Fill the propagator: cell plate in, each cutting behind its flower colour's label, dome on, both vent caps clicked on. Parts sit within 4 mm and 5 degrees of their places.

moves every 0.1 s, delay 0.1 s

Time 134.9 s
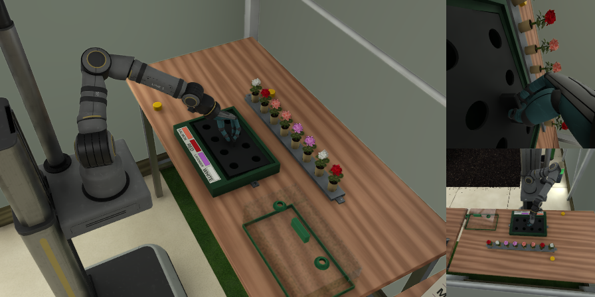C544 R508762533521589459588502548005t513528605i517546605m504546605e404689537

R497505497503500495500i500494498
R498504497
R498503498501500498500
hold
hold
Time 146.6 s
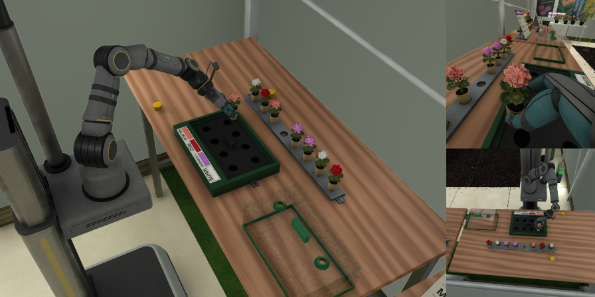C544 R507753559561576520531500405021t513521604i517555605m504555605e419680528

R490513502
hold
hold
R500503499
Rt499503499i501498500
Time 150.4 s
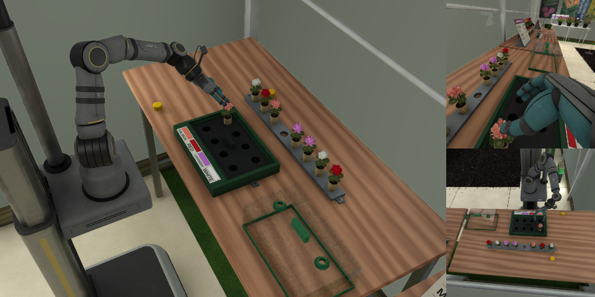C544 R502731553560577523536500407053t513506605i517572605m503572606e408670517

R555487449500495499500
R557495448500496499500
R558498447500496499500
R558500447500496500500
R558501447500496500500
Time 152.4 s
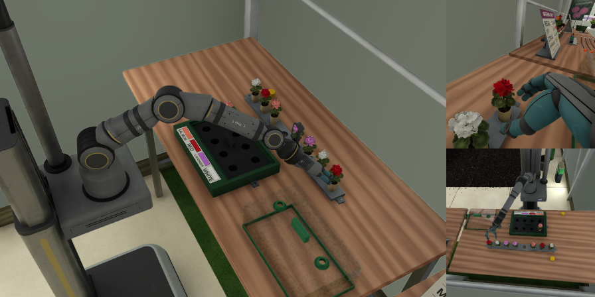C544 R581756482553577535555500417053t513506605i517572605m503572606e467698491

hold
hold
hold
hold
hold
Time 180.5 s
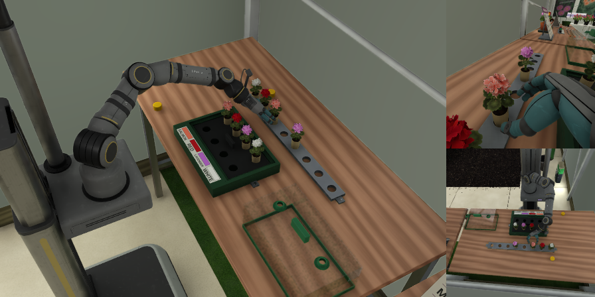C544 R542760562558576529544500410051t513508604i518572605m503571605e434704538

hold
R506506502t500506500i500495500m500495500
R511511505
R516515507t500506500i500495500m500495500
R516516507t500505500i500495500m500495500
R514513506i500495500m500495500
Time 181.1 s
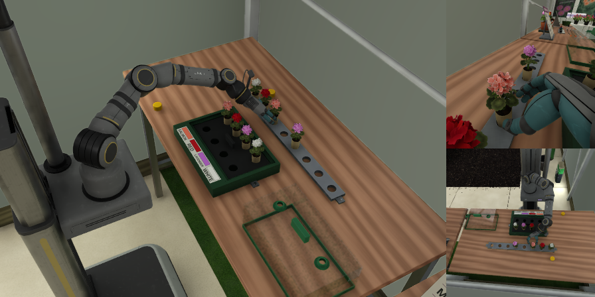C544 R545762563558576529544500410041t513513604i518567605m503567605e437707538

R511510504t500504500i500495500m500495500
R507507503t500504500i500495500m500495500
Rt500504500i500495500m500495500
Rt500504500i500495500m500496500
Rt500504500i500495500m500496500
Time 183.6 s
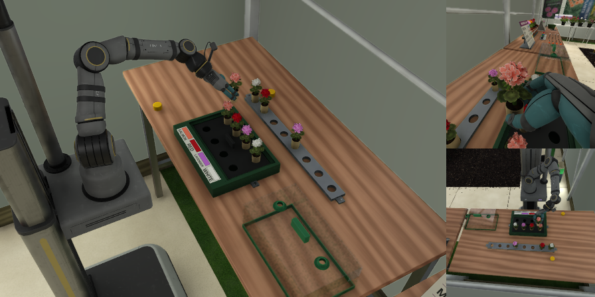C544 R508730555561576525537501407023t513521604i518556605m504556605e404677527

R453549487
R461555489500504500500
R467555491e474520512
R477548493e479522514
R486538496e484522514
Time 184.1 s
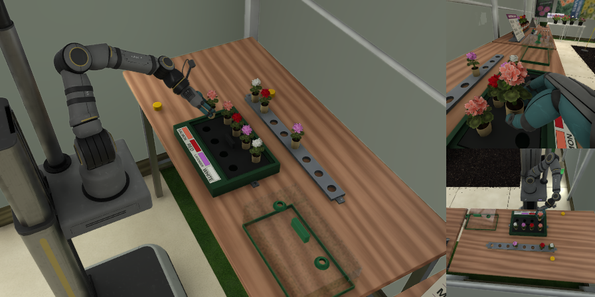C544 R488749551562575521532501405023t513521604i518556605m504556605e389681527

R494524497500501501500e491515510
Rt502503499i499497499m500499500e496508505
R500506499
hold
hold
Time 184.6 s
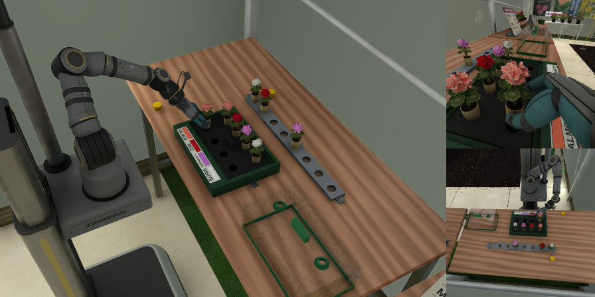C544 R485756550562576520531501405022t513521604i517556605m504556605e387685530

hold
hold
Rt499503500
R501503499
R500506499
R500512499
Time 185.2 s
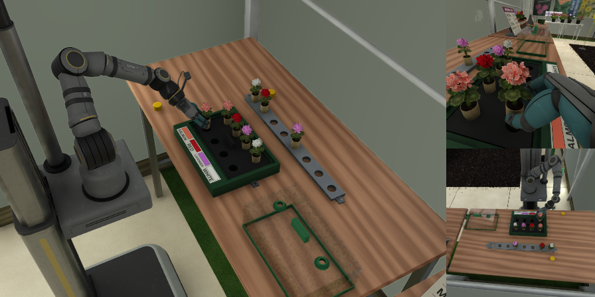C544 R485756550562576520531501405022t513521604i517555605m504556605e387686530

R500517499e496511507
R500519500e495514509
R500518500
R500514500
R501509499
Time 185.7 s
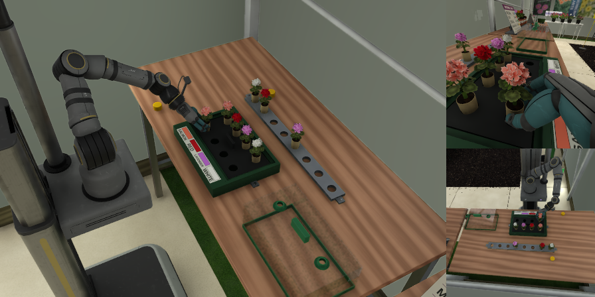C544 R485762550562576520531500405022t513521604i517555605m504556605e386690533

hold
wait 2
R501501499t500502500i500499500
R501500500t499500500i500501500
Rt500499500m500501500
R501500500t500498500i500502500m500502500
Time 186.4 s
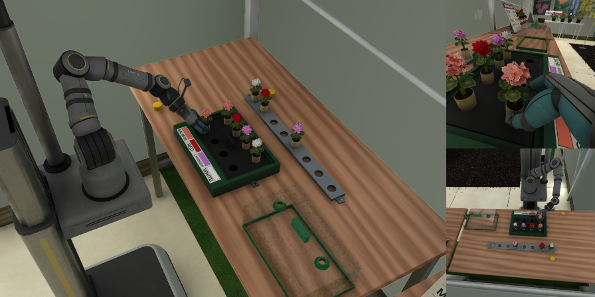C544 R485763550562576520531501405023t513520605i517556605m504556605e386691534

R499499499t500497500i500502500m500503500
R497498498t500497500i500503500m500504500
R493493496t500492500i500509500m500509500
R489487495t500489500i500513501m500512501
R484474494500499500500
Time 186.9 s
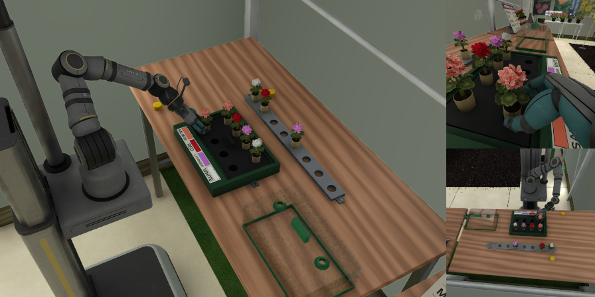C544 R483761549562576521531501405041t512512605i517566605m504566605e384689532

R484463494m500506500
R493452498500497500500
R508447504499496500500
R527451513499494500500
R543460521499492500500
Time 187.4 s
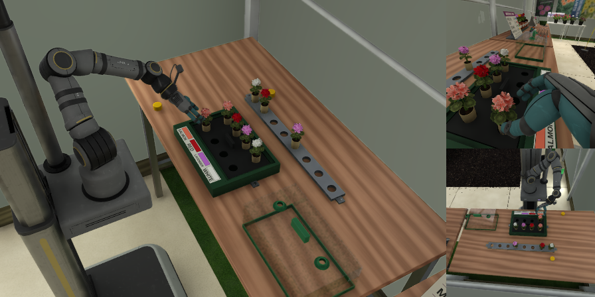C544 R481746549561576522534501406051t512507605i517571606m504571605e381682524

R555473527500492500500
R561485530500492500500
R564497531500492500500
R565506532500492500500
R564516532501492500500
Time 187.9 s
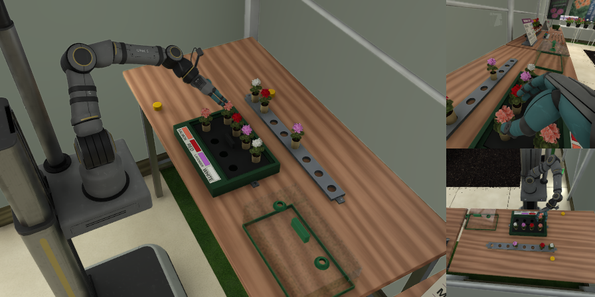C544 R501737560558577527543500410052t512507605i517571606m504572605e395681529

R562525531501493500500
R558535529501493500500
R554542526501493500500
R548547523501493500500
R541547520501494500500
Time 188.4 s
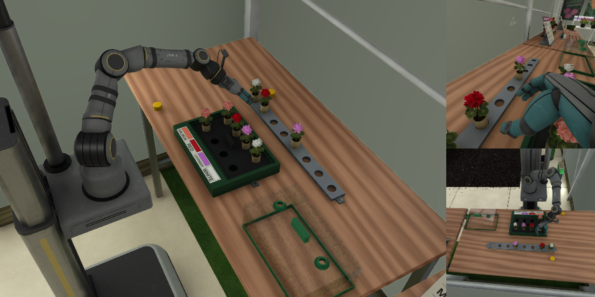C544 R526748573555577533552500415052t512507605i517571606m504572605e419695540

R532542515501495500500
R523533511
R514522506
hold
R503506500500499500500
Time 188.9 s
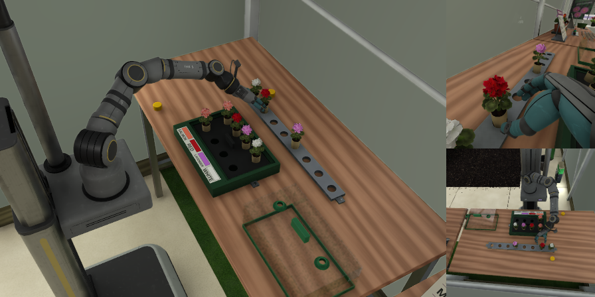C544 R535760577554576536555500417052t512507605i517571606m504572605e429705541

hold
hold
hold
R505506503t500503500i500499500m500497500
R510511506t500506500i500497500m500495500
R514515509
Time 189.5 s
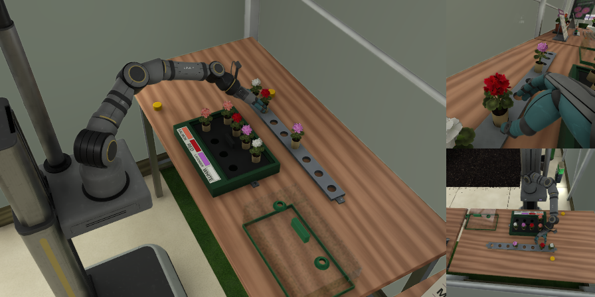C544 R535761577553576536556500417051t512508605i517571606m504571605e429706541

R515516509t500505500i500496500m500495500
R513514508t500504500i500495500m500495500
R510511505t500504500m500495500
Rt500504500i501494500m500495500
R503504501t500504500i501493500m500495500
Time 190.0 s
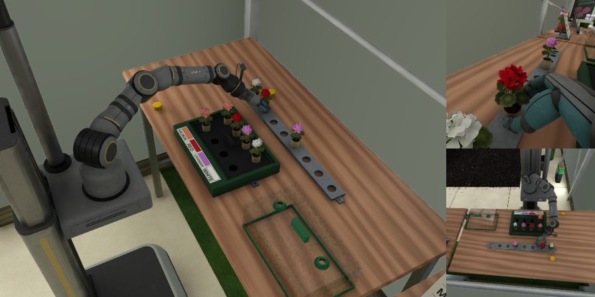C544 R540766581553577536556500417035t513515605i517564606m504562605e437715540

Rt500504500i500493500m500495500
Rt500504500i500493500m500495500
Rt500505500i500493500m500495500
Rt500501500i500497499m499500500
Rt500505499i500496499m500500499
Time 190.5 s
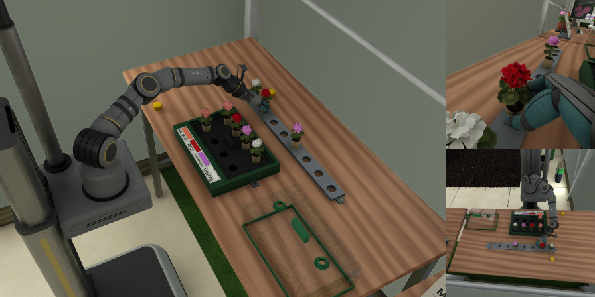C544 R541766581553576536556500417025t513519605i518556606m504556605e438715540

hold
R500499499t500507499i499495499m500498500
R500490499
R499479497
R492469490500501500500
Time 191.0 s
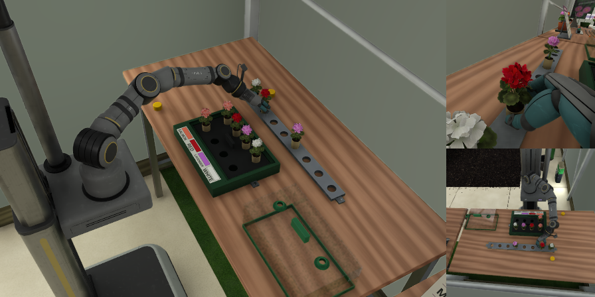C544 R541766581553576536556500417023t512520605i518555606m503556605e437715540

R483463482500503500500
R472459473500504500500
R465458465500506500500
R461457460500506500500
R459457458500507500500
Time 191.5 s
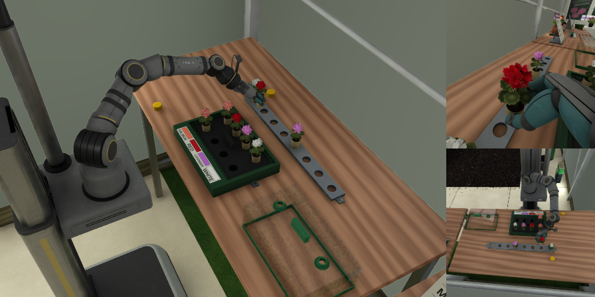C544 R534752575555576535553500415022t512520605i517555606m503556605e427701540

R459457457500507500500
R458460456500507501500
R456467454500508501500
R454477452500509501500e457466468
R453495451500509500500
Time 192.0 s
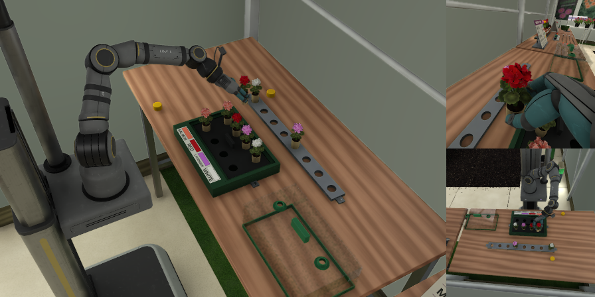C544 R518735559558576530546500411022t512521605i517555606m503555605e409683533

R454513452500509500500
R459532456499508500500
R464544462499508500500
R470551468499507500500
R475551473500506500500
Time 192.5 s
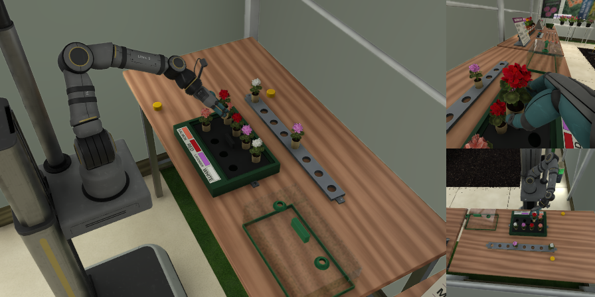C544 R499741540561576523535500406021t512521605i517554606m503555605e392679526

R482545481
R489536488
R495523494
R499513497
hold
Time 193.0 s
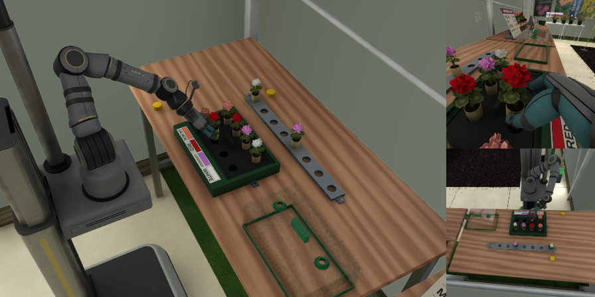C544 R493756534562576521531500405021t512521605i517554606m503555605e389684530

hold
Rt502504499m500498499
R501501499
hold
R500504499
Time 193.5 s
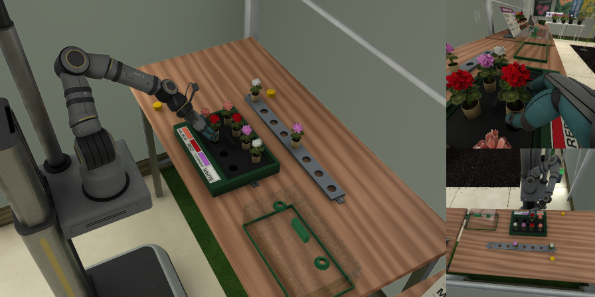C544 R493757534562576521531500405021t513521605i517554606m503555605e389685530

R500508499
R500514499
R501518499t499504499
R501519499
R501517499
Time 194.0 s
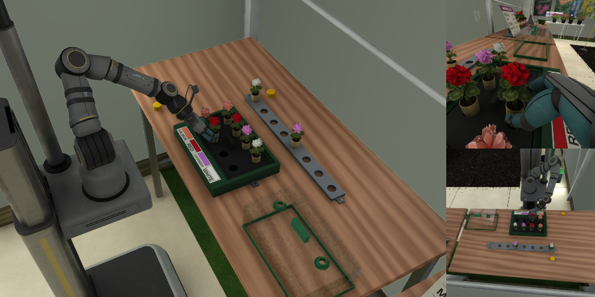C544 R493759534562576521531500405021t513521605i517554606m503554605e389686531

R500512499
hold
hold
hold
hold
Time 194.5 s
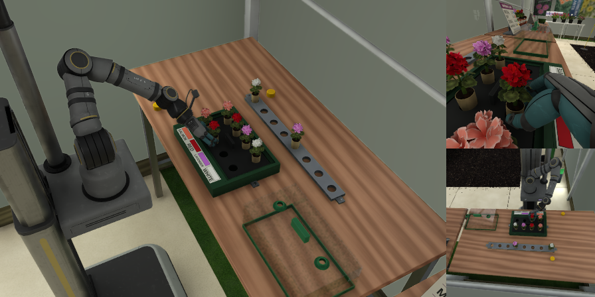C544 R493764534562576521531500405020t513521604i517554606m503554605e389689533

hold
hold
R501502500
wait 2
Rt500503500i500498500
R501501500t500501500i500499500m500499500
Rt500499500i500501500m500501500
Rt500499500i500501500m500502500
Rt500498500i500502500m500503500
R501500499t500497500i500503500m500503500
R500499499t500494500i500507500m500506500
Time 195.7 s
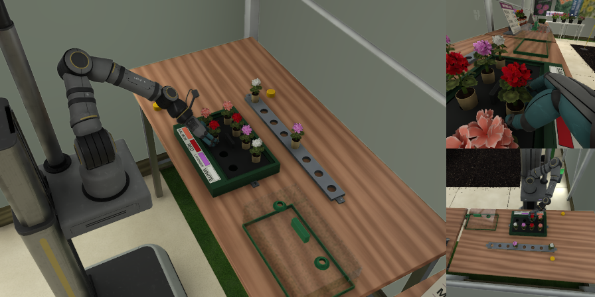C544 R493764534562576521531500405024t512519605i517556606m503557605e390689533

R498498498t500490500i500512499m500511500
R493494496t500489500i500513499m500513500
R489487495t500493500
R488475495e488479477
R490464496
